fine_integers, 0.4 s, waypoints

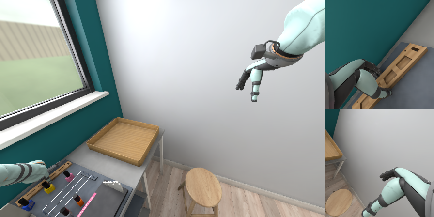R 495 -199 558, 0 0 -100, 100 0 0, 81, tips 13 -10 103, 18 89 104, 3 90 105. L 342 745 22, 0 0 -100, -27 -96 0, 37, tips 14 -12 105, 17 -62 106, 3 -62 105. Base. Head 9 27. Camera 120 17 696, 85 14 -51, 16 -99 -1
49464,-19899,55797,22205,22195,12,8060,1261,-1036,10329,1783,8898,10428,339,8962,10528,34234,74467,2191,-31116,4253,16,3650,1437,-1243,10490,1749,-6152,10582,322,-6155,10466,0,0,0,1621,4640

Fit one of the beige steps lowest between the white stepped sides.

49456,-19911,55798,22202,22194,23,8060,1258,-1031,10331,1785,8896,10429,337,8960,10529,34271,74451,16190,-31114,4248,25,2151,1482,-2251,10377,1750,-5558,10545,340,-5594,10300,13,-1,-3,1621,4640
